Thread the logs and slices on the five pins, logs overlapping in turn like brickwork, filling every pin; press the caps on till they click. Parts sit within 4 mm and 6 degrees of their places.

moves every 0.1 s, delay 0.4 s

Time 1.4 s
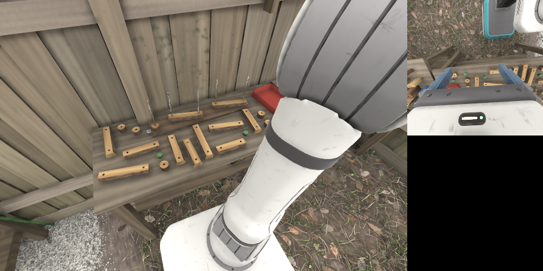C550 R592589344500600499407500464110e528512280 E479550

hold
B501500496
B504500487
B507500472
B511500454
R501500500 B514499437
R501500499 B518499423
B520499411
R501500500 B521499399
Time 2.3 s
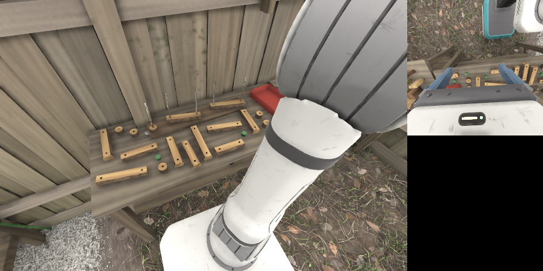C550 R592589344500600499407500464110e528512279 E479550

B522499391
B523497387
R501501501500501500500 B522497387
B519499392
B518497399
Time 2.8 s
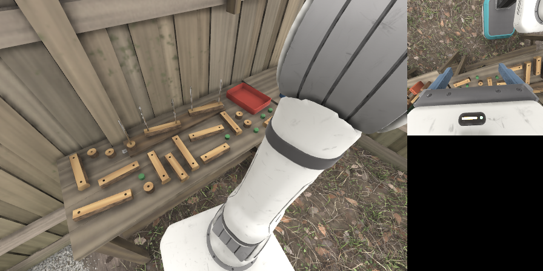C550 R592589344500600499407500464110e528512279 E479550

B517494416
R502502505 B512497432
B507498448
R498498497 B504495469
R500502504500499500500
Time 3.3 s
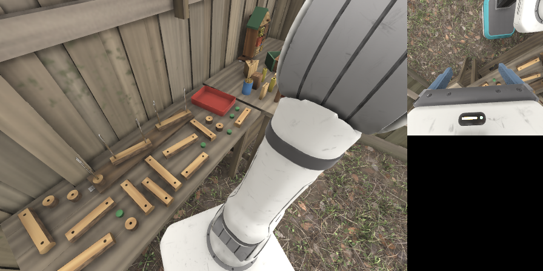C550 R593589344500600500406500465110e528512279 E479550

hold
hold
hold
hold
hold
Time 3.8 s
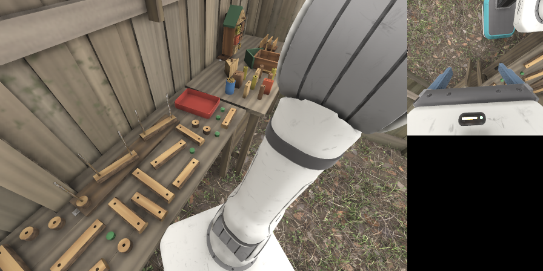C550 R592590344500600500407500464110e528512279 E479550

hold
hold
hold
hold
B500500500 E502500
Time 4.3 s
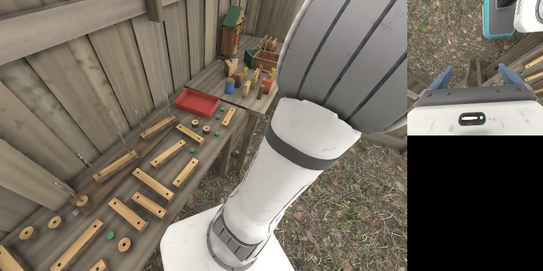C550 R592589344500600500407500464110e528512280 E479550

E518499
E548498
E582496
E607495
E614495
E601496
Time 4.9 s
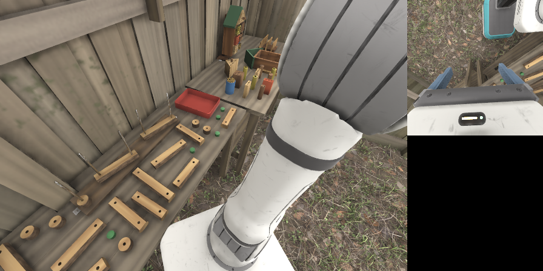C550 R594589343500600500406500466110e528512279 E480550

E571497
hold
hold
hold
hold
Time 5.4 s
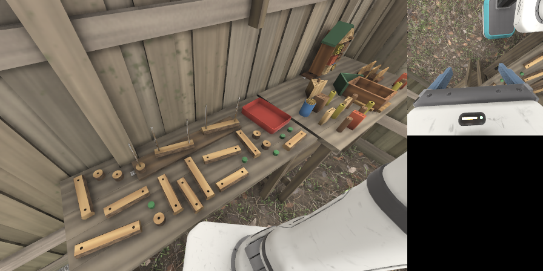C549 R636590284500600500401500514110e549512259 E508548

hold
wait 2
B495500500
B485500500
B474500500
B470500499
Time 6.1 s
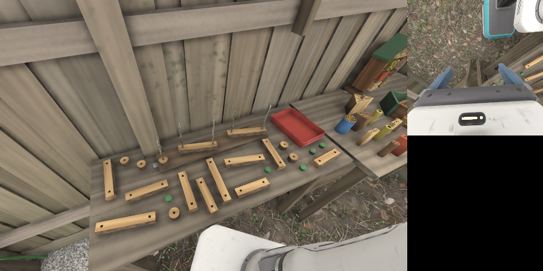C548 R643590265500600500404500527110e553513252 E516548

B475501498
B486501498
hold
hold
hold
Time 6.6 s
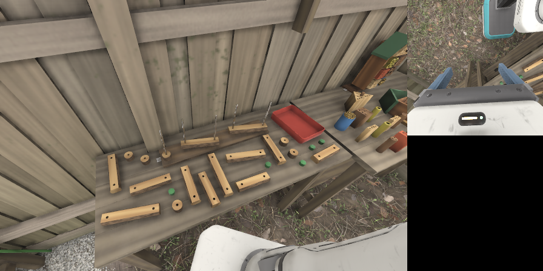C548 R643590265500600500404500527110e553513252 E516548

R498503506500500500460 B500500500
R496509515500501500460
R493517528499503500460
R491523537498506501460
R489527544497510501462
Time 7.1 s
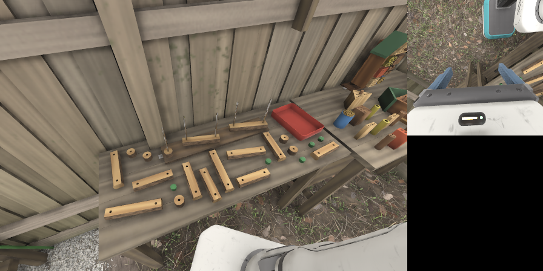C548 R643590265500600500404500527110e553513252 E516548

R488529546496513502500
R487529547496516503500
R487529547495518503500
R487529547495519504500
R486528547496519504500
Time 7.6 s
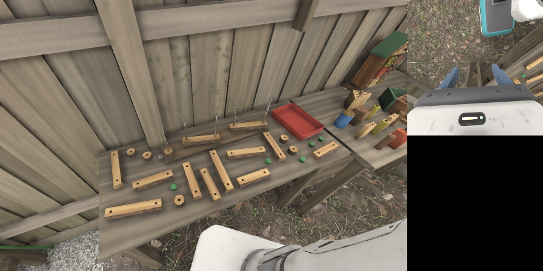C548 R639599280499600497406500535075e555513254 E516548

R486529547496519504500
R486529547496518504500
R486529548496518505500
R487528548497519506500
R486528548498519506500
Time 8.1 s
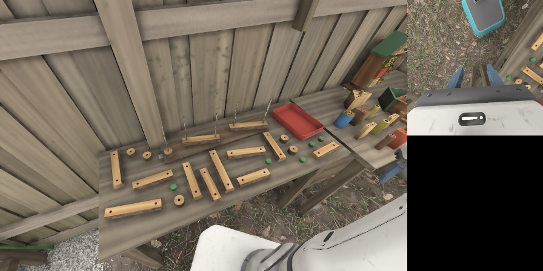C548 R632614304491599489422500562055e567516265 E516548

R486528548498519505500
R486529548498519506500
R487529549498519506500
R487528549499519506500
R487528549499519506500
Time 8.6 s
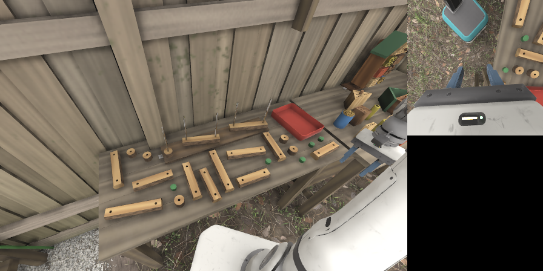C548 R625629329478597486447500585055e579524283 E516548

R487528549500518506500
R487528549500516506500
R488527547501512504500
R489525543501508503500
R493518533
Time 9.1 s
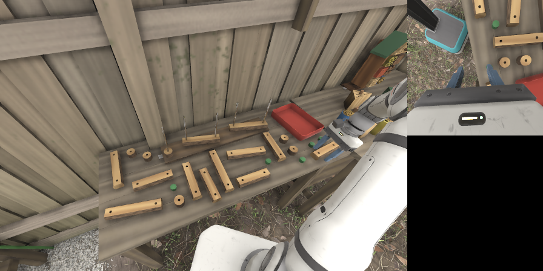C548 R617644354465593491478501597055e587537301 E516548

R496512522501502501500
R498505510
hold
hold
hold
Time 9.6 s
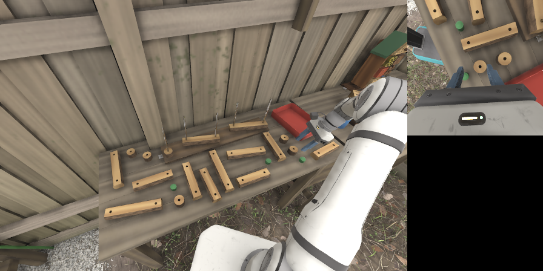C548 R611658376458591498496501600055e591552315 E516548

hold
hold
R499506499
R498514498
R498526498
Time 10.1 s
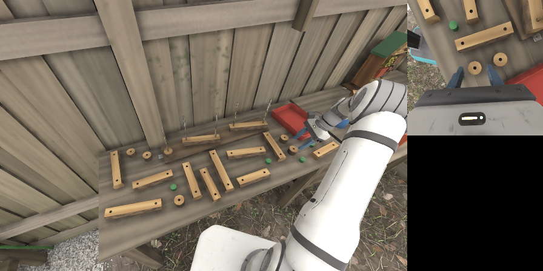C548 R611659379458591499497500600055e591554317 E516548

R498532498
R499529499
R500519500
R500509500
hold
hold
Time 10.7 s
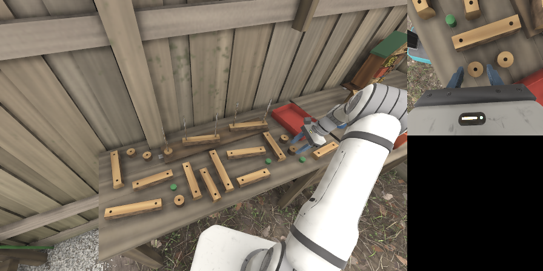C548 R610668378457590499497500600055e592558319 E516548

hold
hold
R500500500500500500473
hold
hold
hold
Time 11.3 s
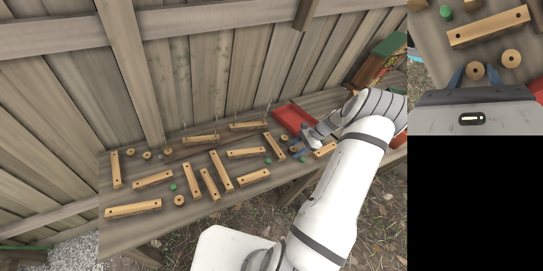C548 R610674378458591499497500600055e593561321 E516548

hold
hold
hold
hold
R500492500
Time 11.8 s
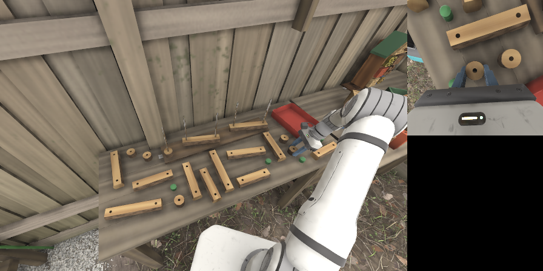C548 R610674378457591499497500600039e593561321 E516548

R500483500
R500469500
R498458501
R494450506500501500500
R489449512500502500500
R485451519500503500500
R481454523499504500500
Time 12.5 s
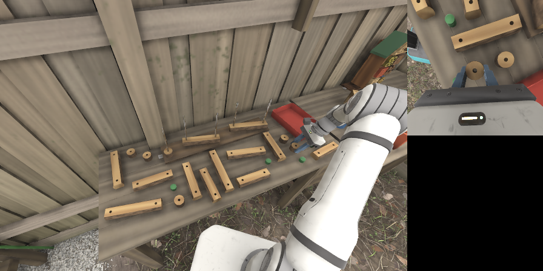C548 R610665378458591499497500600038e592557319 E516548

R477458527500505501500
R474461530500505501500
R474463533500505500500
R473465535500504500500
R473470537501505501500
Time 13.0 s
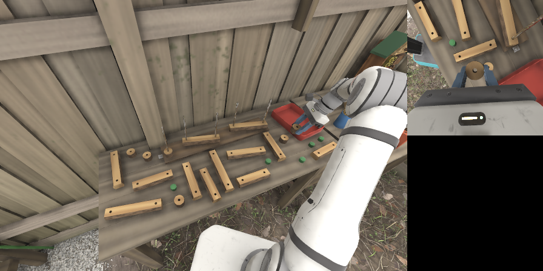C548 R603640387458591500502501600038e584547315 E516548

R473474539501505501500
R475482541500504500500
R478490541500503500500
R484497532
R491500521
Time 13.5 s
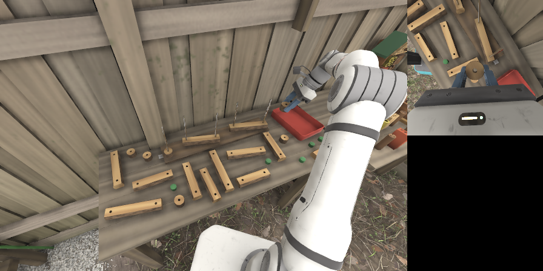C548 R589622405458591505511500599038e576547319 E516548

R496500509
R499500503
hold
hold
R500504500
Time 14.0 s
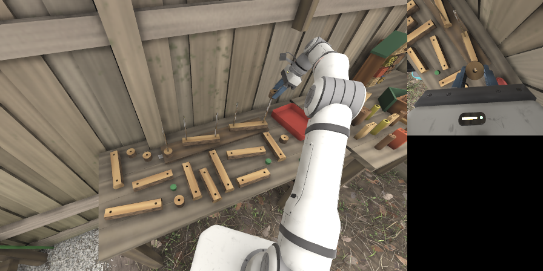C548 R580618421458591506514500599038e573559330 E516548

R501508500
R501509500
R500508500
R500507500
R500506500
hold
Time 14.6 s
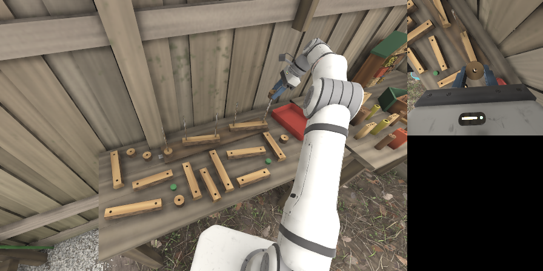C548 R580620421458591506514500599038e573560331 E516548

R500501499
hold
hold
R500505500
R500513500
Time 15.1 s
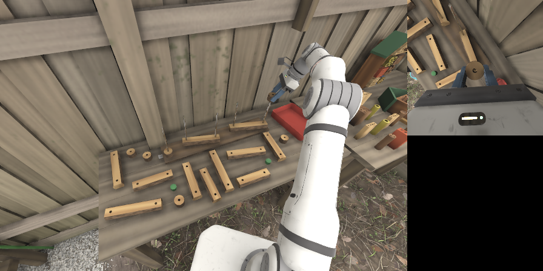C548 R581623421458591506514500599038e573561331 E516548

R500524500
R500533500
R500539500
R500541500
R500541500
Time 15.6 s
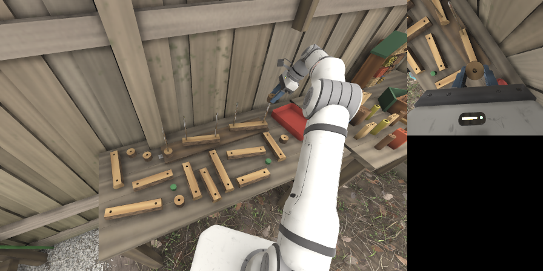C548 R581626421458591506514500599038e573561331 E516548

R500541499
R500540499
R500536500
R500526500
R500517500
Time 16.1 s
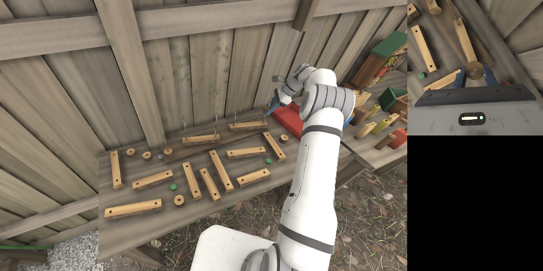C548 R581645421458591506514500599038e574566334 E516548

R500507499
hold
hold
hold
hold
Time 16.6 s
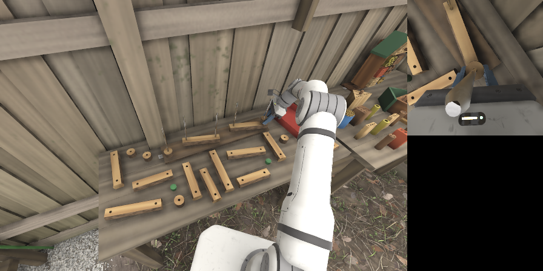C548 R581662421458591506514500599038e575573337 E516548

hold
R500499500
hold
R500499500
hold
hold
R500500500500500500520
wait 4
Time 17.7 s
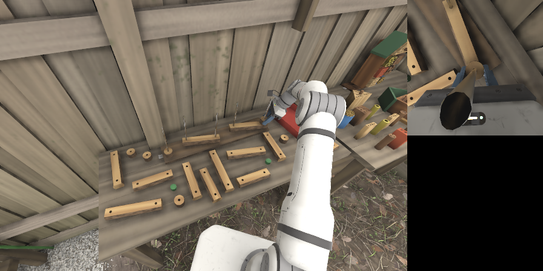C548 R581662421458591506514500599038e575573337 E516548

hold
R500496499
R500490499
R507485496
R518485489500499499500
R531489480500496497500
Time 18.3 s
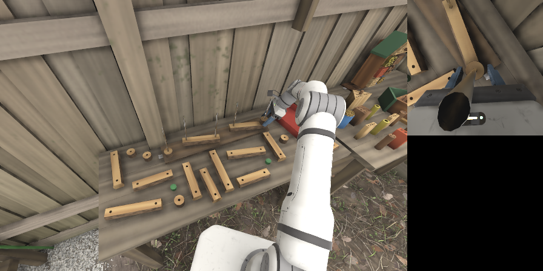C548 R581662421458591506514500599058e575573337 E516548

R541494473499492494500
R547499470499488491500
R550501469499486490500
R551501469500485489500
R550502468500484489500
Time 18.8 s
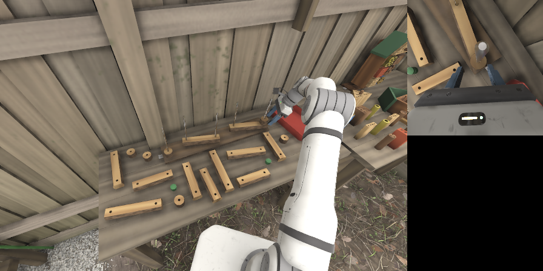C548 R587656417460591505512500599058e578569334 E516548

R550502469501484489500
R550502470502484489500
R551502470503485489500
R550502470503485489500
R549501471503486490500
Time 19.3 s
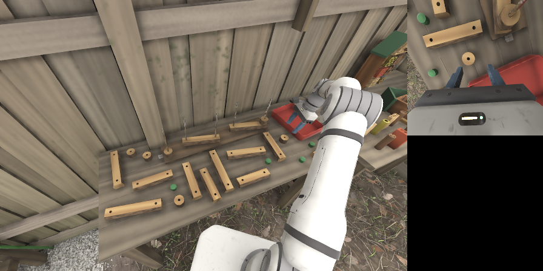C548 R613657401476597497487500599058e586564328 E516548

R546502473502488492500
R538501477502492494500
R527501484
R514500491
R505501497
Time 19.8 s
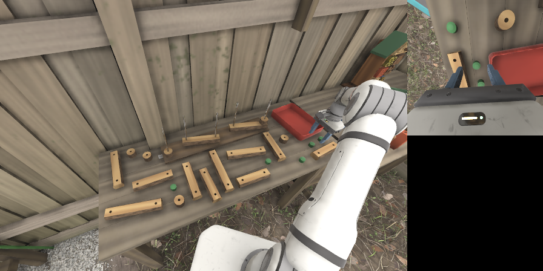C548 R639658386495600498461500592058e593558319 E516548

R501500499
hold
hold
R499507500
R499516500
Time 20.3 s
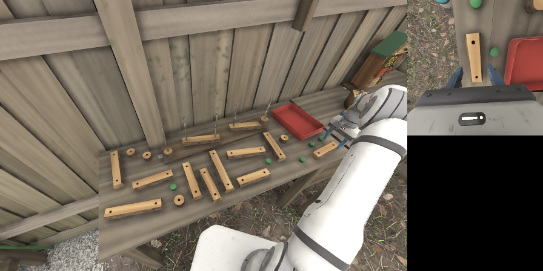C548 R651658378500600500454500589058e598558315 E516548

R500527500
R500533500
R500530500
R500520500
R500508500
